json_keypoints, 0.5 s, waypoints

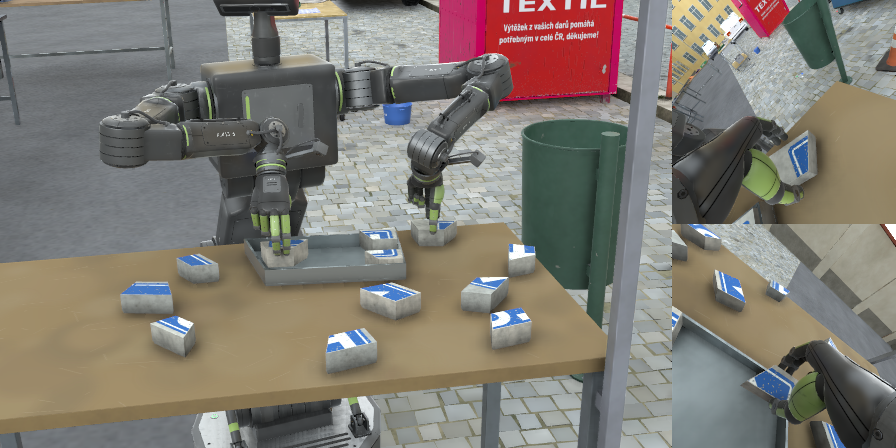R 394 -86 77, 2 -1 -100, 96 -29 2, 40, tips 15 19 124, 24 74 125, 6 74 125, -10 43 56, -22 42 51. L 338 271 51, -1 0 -100, 91 -42 -1, 72, tips 15 -3 124, 24 -90 126, 7 -90 126, -10 -40 66, -21 -39 59. Base. Camera 1871 -469 705, -88 30 -36, 33 94 -3
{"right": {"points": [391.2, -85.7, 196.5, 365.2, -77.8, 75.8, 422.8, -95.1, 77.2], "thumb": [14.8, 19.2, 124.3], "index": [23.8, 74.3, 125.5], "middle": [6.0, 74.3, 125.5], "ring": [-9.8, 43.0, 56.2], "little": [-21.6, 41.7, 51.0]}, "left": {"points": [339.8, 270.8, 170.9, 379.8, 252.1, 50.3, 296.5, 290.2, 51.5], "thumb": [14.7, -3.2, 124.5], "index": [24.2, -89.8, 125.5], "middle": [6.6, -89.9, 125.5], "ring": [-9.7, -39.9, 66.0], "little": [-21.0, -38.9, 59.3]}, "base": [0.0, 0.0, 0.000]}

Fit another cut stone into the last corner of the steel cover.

{"right": {"points": [378.7, -82.6, 170.8, 370.5, -80.1, 49.0, 413.9, -93.2, 54.4], "thumb": [17.4, 47.2, 116.3], "index": [22.5, 59.5, 122.4], "middle": [5.5, 59.3, 120.9], "ring": [-10.0, 42.9, 56.0], "little": [-21.2, 41.2, 51.8]}, "left": {"points": [338.7, 270.5, 162.0, 364.6, 258.4, 41.6, 310.2, 283.4, 42.3], "thumb": [15.3, -20.9, 123.6], "index": [23.5, -78.2, 125.1], "middle": [6.1, -77.3, 124.2], "ring": [-9.8, -39.9, 65.8], "little": [-21.6, -39.0, 58.9]}, "base": [0.1, 0.1, 0.000]}
